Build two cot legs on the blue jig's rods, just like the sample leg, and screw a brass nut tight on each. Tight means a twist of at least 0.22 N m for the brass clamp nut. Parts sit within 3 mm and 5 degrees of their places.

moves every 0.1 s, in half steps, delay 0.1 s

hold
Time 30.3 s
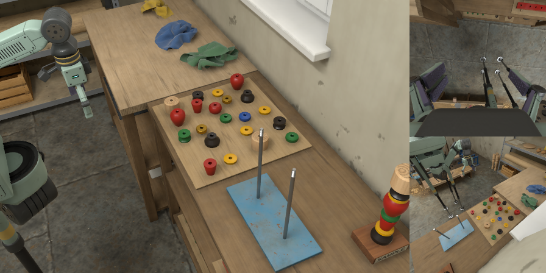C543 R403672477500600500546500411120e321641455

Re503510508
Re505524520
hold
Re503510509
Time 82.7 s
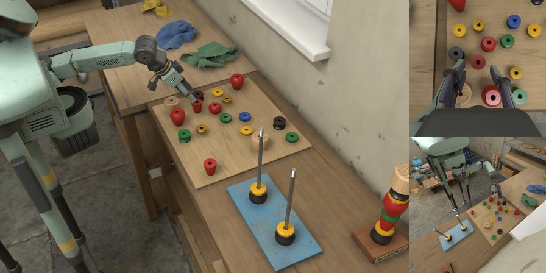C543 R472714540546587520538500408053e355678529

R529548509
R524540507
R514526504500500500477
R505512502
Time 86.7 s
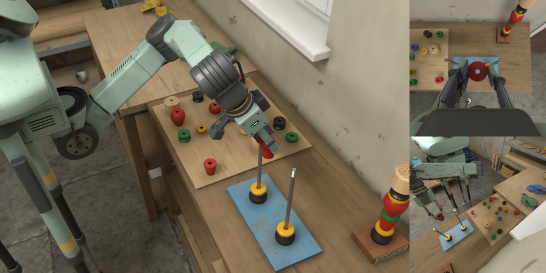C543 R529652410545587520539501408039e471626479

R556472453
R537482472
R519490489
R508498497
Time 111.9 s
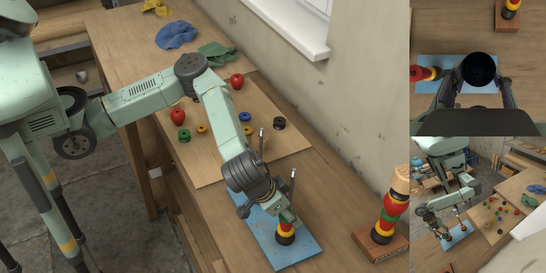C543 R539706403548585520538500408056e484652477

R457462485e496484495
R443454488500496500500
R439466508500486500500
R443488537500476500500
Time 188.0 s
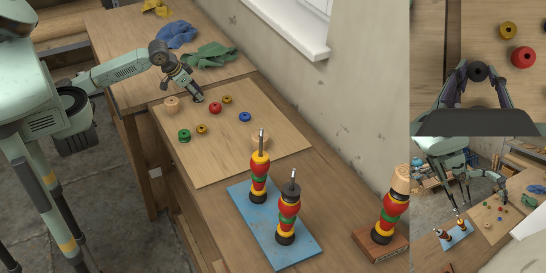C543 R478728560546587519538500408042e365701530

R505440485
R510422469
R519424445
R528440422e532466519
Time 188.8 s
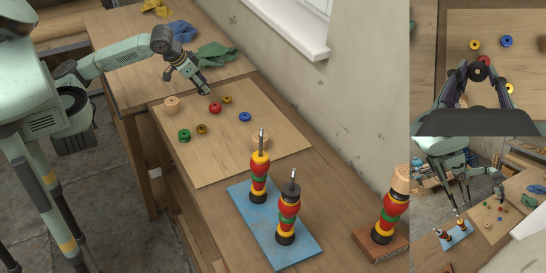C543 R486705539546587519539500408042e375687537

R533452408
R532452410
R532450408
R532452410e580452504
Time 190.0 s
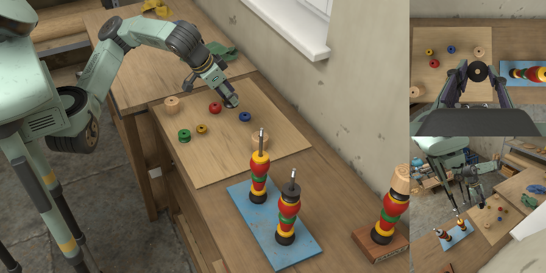C543 R508673481546587519539500408042e424649534

R532452408e575446442
R532452408e569446438
R532450408
R532452410
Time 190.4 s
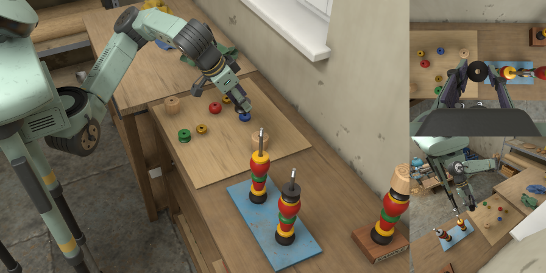C543 R516661459546587519539500408042e445634519

R531454413
R529456420
R522466437
R513478459e530498464
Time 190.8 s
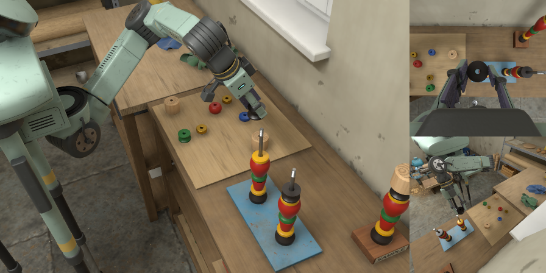C543 R522653443545587519539500408042e453627507

R507490483e523512486
hold
hold
hold
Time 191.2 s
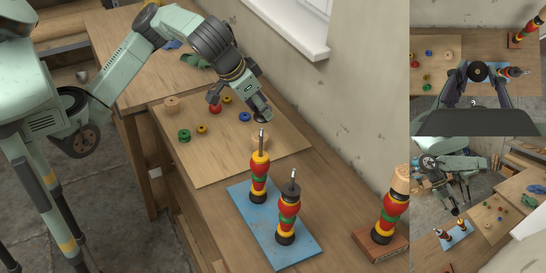C543 R524650438546587519538500408042e457627502

hold
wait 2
R499516498
R499532498
R500540500
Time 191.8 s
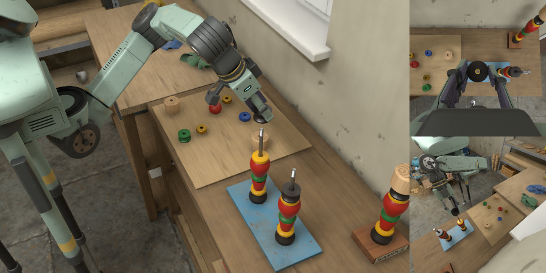C543 R524651438546587519538500408042e458627502

R500540500
R500530500
R500518500
R500508500
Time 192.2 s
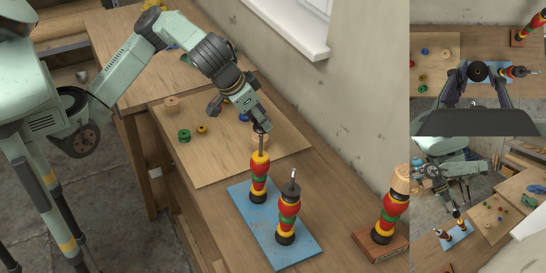C543 R524659437546587519538500408042e458631504

hold
hold
R500514500
R500532500
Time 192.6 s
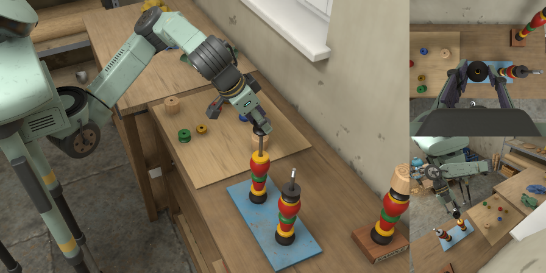C543 R524660437546587519538500408042e458631505

R500558500
R500578500
R500578500
R500564500
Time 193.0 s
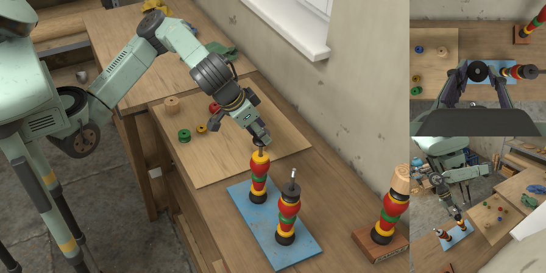C543 R524672437546587519539500408042e459635507

R500544500
R500526500e506518504
R500512500
hold
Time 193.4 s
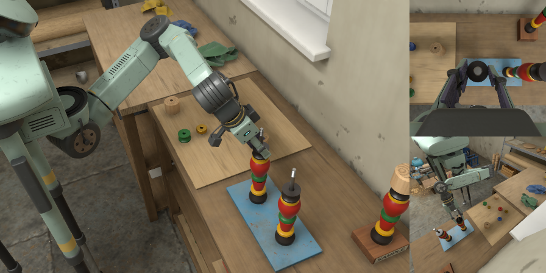C543 R524682438546587519539500408042e460640508

hold
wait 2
R500500500500500500514
hold
hold
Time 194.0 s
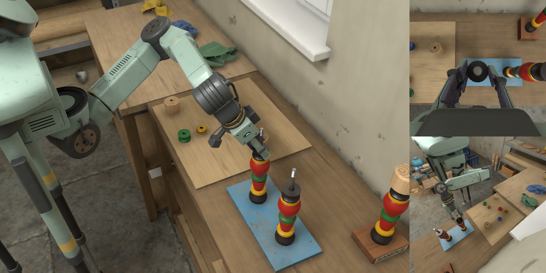C543 R524682437546587519538500408045e461640508

hold
hold
hold
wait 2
R488490496
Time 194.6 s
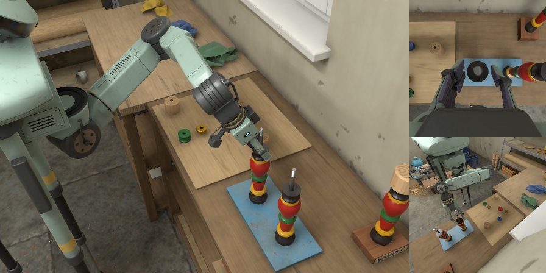C543 R524682438546587519538500408056e461640508

R476478491
R461464486
R452458485
R453474498
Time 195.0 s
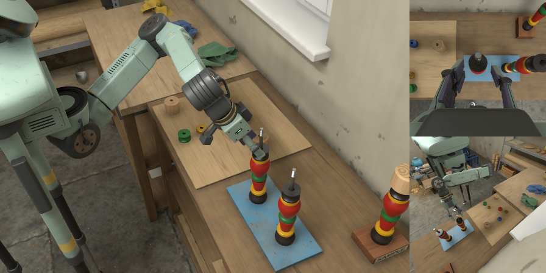C543 R517676435546587519538500408056e459636508

R462502520
R472532548
R481550566
R489558578
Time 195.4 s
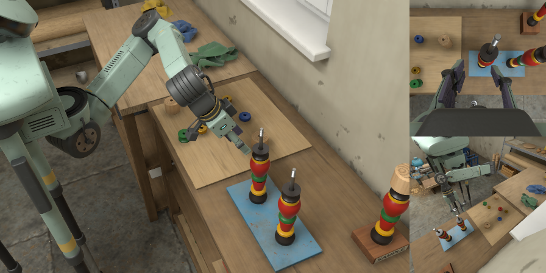C543 R510681443546586519538500408056e452639516

R499560583500500500512e448556565
R510558588e446558559
R518556587e446554551
R524554587
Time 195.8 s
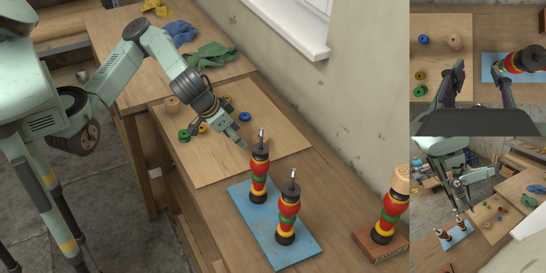C543 R511692459547586519538500408056e443649526

R530552585
R533548584
R535548581
R539554575
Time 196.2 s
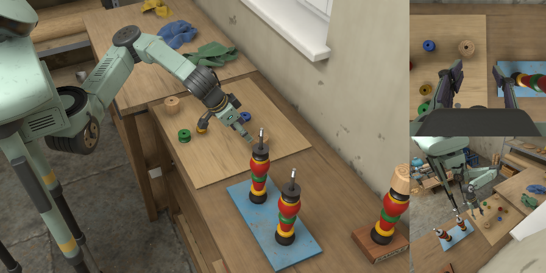C543 R518704480546587519538500408068e429661535

R538558561
R530548538
R519532519e503524501
R510516505
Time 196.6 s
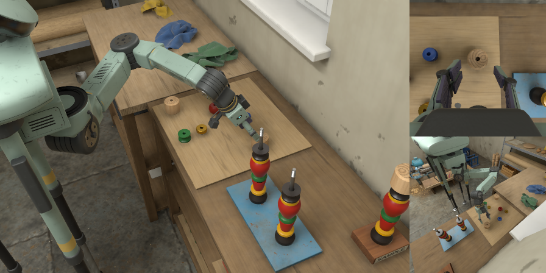C543 R524714489546587519538500408068e427666537

hold
hold
R500500500
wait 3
R507514502
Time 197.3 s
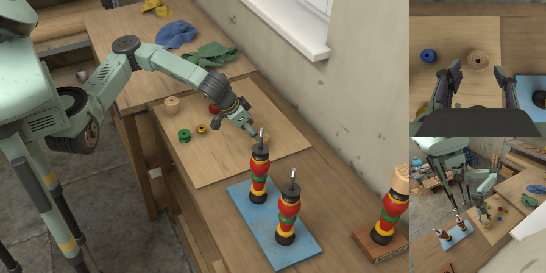C543 R524715489546586519538500408068e428668537

R515528505
R524542509
R527550510
R522542509
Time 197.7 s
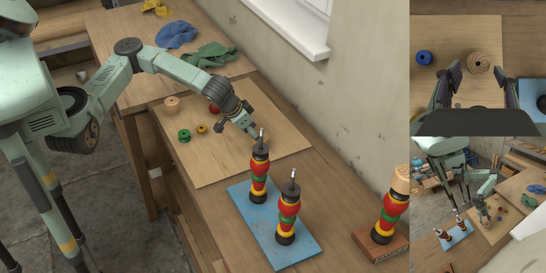C543 R527721490546587519538500408068e429671536

R515526505500500500478
R505512502
hold
R500500500
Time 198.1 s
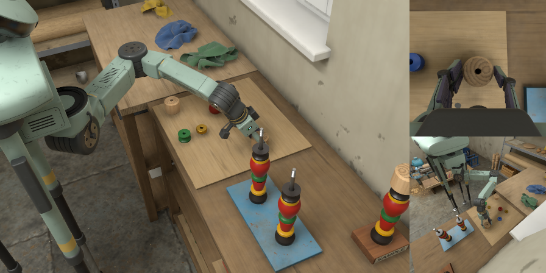C543 R531727492546587519539500408063e431674536

hold
hold
hold
hold
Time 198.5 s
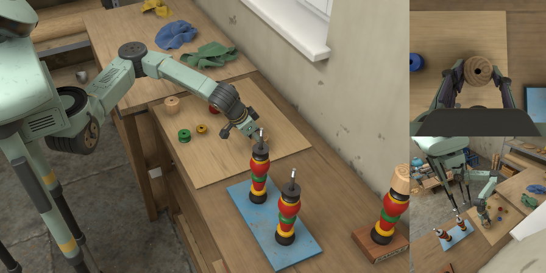C543 R531727492546587519539500408055e431674536

R500484500
R499464498
R499438492e507472495
R500416483e514460491
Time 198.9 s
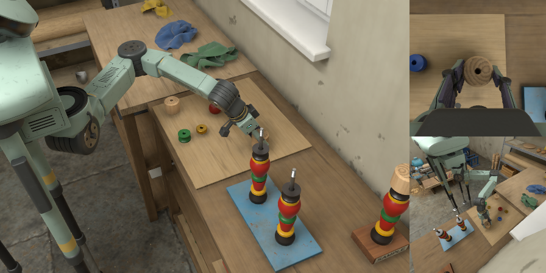C543 R531724492546587519539500408054e431672536

R503406467e524452485
R504404452
R505408443
R505410441
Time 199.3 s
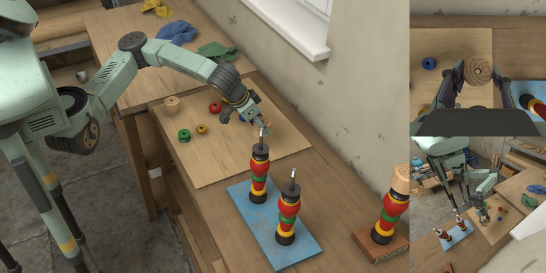C543 R531702484546587519538500408055e438659532

R505410441
R505410441
R505412441e539450459
R504410439e536452458
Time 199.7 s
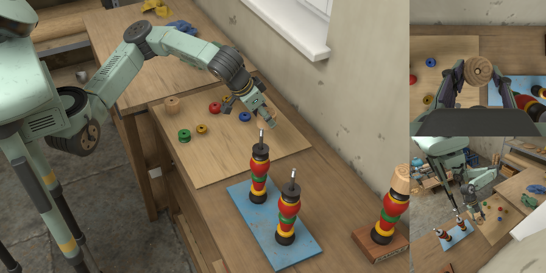C543 R532685473546587519539500408054e444650526

R505412441e535452454
R504414439
R505418435
R506422426
